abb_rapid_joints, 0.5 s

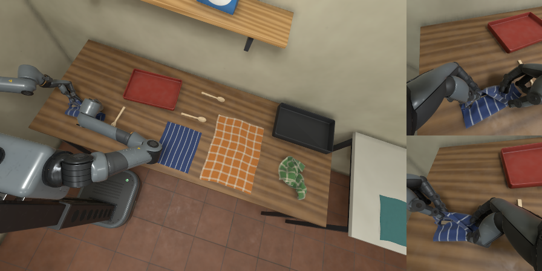R joints 35 46 -67 129 34 -68 119, 416 46 69, -25 65 -72, 84 -22 -50, 25, tips 17 26 124, 25 67 125, 6 68 125, -13 40 67. L joints 61 83 -85 131 72 -40 79, 455 132 89, -39 -46 -80, -90 4 43, 0, tips 16 -38 125, 24 -51 125, 6 -48 125, -14 -43 56. Torso joints 707. Base. Camera 50 -585 1146, 35 -2 -94, 24 -96 11
T_ROB_R: MoveAbsJ [35.2,46.4,-66.9,129.5,33.6,-68.3,119.4], vmax, fine, tool0;
T_ROB_R: g_MoveTo 24.5;
T_ROB_R: Set_thumb [16.8,26.4,123.5];
T_ROB_R: Set_index [25.4,67.2,124.6];
T_ROB_R: Set_middle [5.6,67.5,124.9];
T_ROB_R: Set_ring [-13.1,40.3,67.2];
T_ROB_L: MoveAbsJ [61.4,83.1,-84.5,131.1,71.7,-39.8,78.8], vmax, fine, tool0;
T_ROB_L: g_MoveTo 0.0;
T_ROB_L: Set_thumb [16.3,-38.4,125.1];
T_ROB_L: Set_index [23.8,-50.8,125.0];
T_ROB_L: Set_middle [5.6,-48.2,125.2];
T_ROB_L: Set_ring [-13.5,-42.5,56.1];
Set_torso [707.0];
Set_base [0.0,0.0,0.0];

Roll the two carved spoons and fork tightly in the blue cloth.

T_ROB_R: MoveAbsJ [35.0,45.8,-67.4,129.0,32.9,-68.2,119.6], vmax, fine, tool0;
T_ROB_R: g_MoveTo 24.4;
T_ROB_R: Set_thumb [16.9,26.0,123.6];
T_ROB_R: Set_index [25.3,67.1,124.2];
T_ROB_R: Set_middle [5.6,67.0,124.5];
T_ROB_R: Set_ring [-13.3,41.1,66.6];
T_ROB_L: Set_thumb [18.9,-60.6,117.4];
T_ROB_L: Set_index [22.8,-40.4,121.2];
T_ROB_L: Set_middle [5.6,-39.7,120.5];
T_ROB_L: Set_ring [-13.4,-42.6,56.1];
